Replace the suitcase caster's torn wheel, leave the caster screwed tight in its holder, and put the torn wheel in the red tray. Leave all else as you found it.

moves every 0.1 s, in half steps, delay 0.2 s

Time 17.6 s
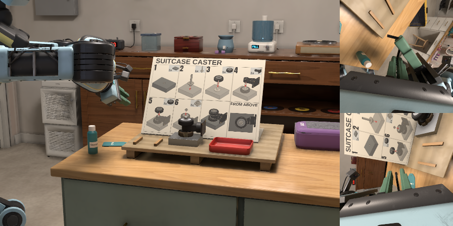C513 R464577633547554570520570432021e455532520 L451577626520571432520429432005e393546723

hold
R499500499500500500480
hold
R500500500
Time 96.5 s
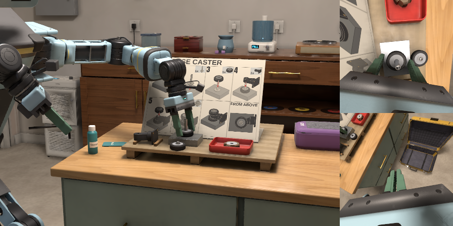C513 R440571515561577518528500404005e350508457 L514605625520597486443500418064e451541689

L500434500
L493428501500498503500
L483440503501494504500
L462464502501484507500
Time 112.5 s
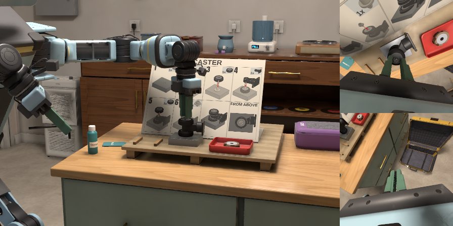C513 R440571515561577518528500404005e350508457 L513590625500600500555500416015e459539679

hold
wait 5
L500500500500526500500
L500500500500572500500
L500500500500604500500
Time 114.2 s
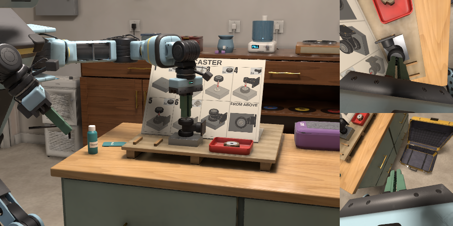C513 R440571515561577518528500404005e350508457 L513590625500600500412500453008e459539679

L500500500499616499500
L501500501500614497500
L500500500501616499500
L500500500501616499500e501498499
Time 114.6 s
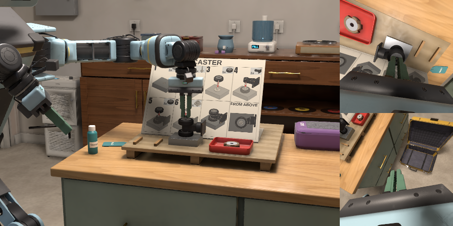C513 R440571515562577518528500404005e350508457 L513590625500600499404500526008e459539679

L500500500500616497500
L501500501499616499500
L501500501499616499500e499498501
L500500500500616497500
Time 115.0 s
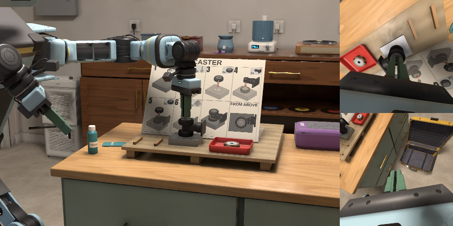C513 R440572515561577518528500404005e350508457 L513590625500600500458500591008e459539679

L500500500500616497500
L500500500501590499500
L500500500500544500500
hold
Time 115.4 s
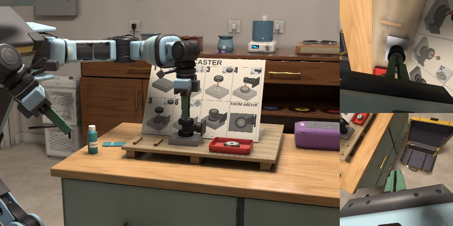C513 R440572515561577518528500404005e350508457 L513590625500600500550500587008e459539679

hold
L500500500500500500512
hold
hold
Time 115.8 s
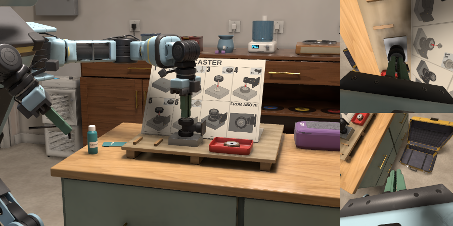C513 R440572515561577518528500404005e350508457 L513590625500600500559500581008e459540679

hold
L500500500500492500500
L500500500500450500500e500492503
L500500500500406500500
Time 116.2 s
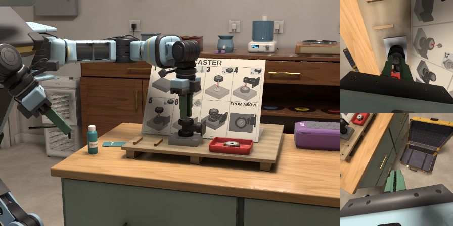C513 R440571515561577518528500404005e350508457 L513590625500600500559500581020e459540679

L500498500499386501500
L500498500499382501500
L500502500500382503500
L500502500501380501500e500498497
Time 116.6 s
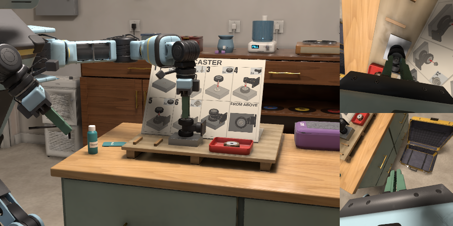C513 R440571515561577518528500404005e350508457 L513590625500600499505501600020e459539680

L500500500501380501500
L500500500499382501500
L499504501499382501500
L500498500500382500500e500494503
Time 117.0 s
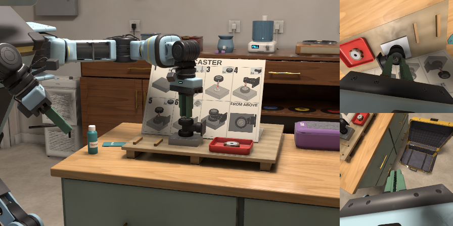C513 R440571515562577518529500404005e350507457 L513590625500600500425500566020e459539679

L500500500500382503500
L500498500499380501500
L500500500499380501500
L500500500500382503500
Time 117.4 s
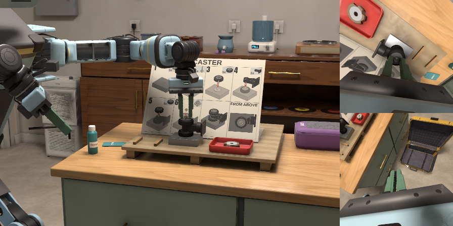C513 R440572515561577518528500404005e350508457 L513590625500600499404500473020e459539680

L500500500500382503500e501494499
L500500500501382501500
L500498500500380500500
L500500500499380501500
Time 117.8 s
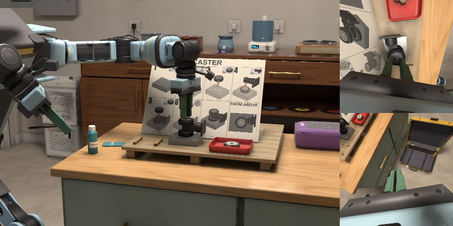C513 R440572515561577518528500404005e350508457 L513591625500600500450500413020e459539679

L500502500499382501500
L500500500499382501500
L500500500499382501500e500496500
L500500500501380501500
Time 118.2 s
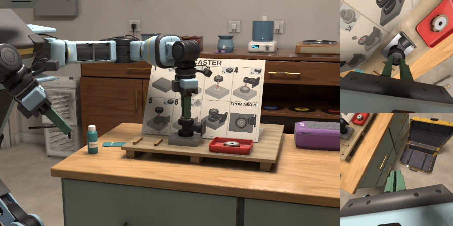C513 R440571515561577518528500404005e350508457 L513590625500600500537500407020e459540679

L500500500501382501500
L500502500499382501500
L500500500499380501500e500498500
L500500500500390500500
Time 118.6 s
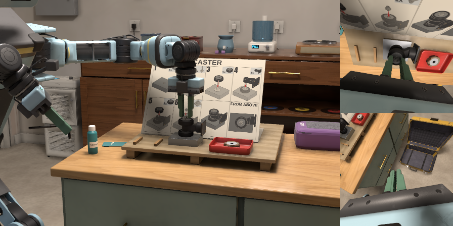C513 R440572515561577518528500404005e350508457 L513590625500600500598500481020e459540679

L500498500500432500500
L500500500500476500500
L500500500
hold
